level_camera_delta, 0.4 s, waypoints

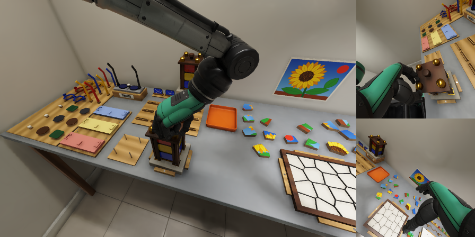R 410 44 188, 0 100 1, 16 -1 99, 96, tips 15 -12 123, 21 106 124, 4 106 125, -13 107 122, -28 104 102. L -17 280 249, 0 100 0, 100 0 6, 25, tips 15 -27 124, 24 -66 126, 6 -67 126, -10 -40 66, -21 -39 59. Base. Head 9 33. Camera 462, -2 68 73, 100 3 0

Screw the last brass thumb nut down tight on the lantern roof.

R500501500499499500500 L500503501500500500489t500496501i500506500m501507500r500500500l500500499 B500500500
